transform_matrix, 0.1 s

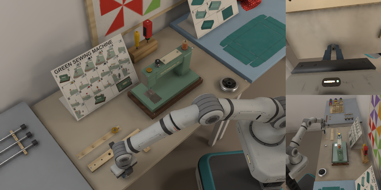R 747 118 796, -1 0 -100, -82 -58 1, 15. Base. Camera 722 653 2079, -6 -61 -79, -100 10 0
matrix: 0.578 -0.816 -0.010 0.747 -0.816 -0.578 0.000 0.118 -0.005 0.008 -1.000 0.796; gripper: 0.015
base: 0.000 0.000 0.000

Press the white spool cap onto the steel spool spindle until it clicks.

matrix: 0.577 -0.816 -0.009 0.747 -0.816 -0.577 0.000 0.118 -0.005 0.008 -1.000 0.803; gripper: 0.000
